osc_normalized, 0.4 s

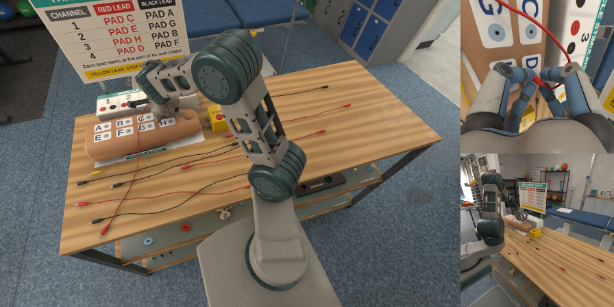R 658 183 939, 53 0 -85, 59 -71 37, 19, tips 0 -19 156, 19 0 156, 0 19 156, -17 0 155. Base. Head -18 56. Camera 8 141 1526, 53 -17 -83, -31 -95 0

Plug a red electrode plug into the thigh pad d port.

[-0.002, 0.002, -0.005, 0.000, 0.000, 0.000, 0.57, 0.000, -0.010, -0.001, 0.023, 0.000, 0.008, 0.000, 0.005, -0.002, -0.010, 0.000, 0.003, 0.000, 0.000, 0.000, 0.000, 0.000]
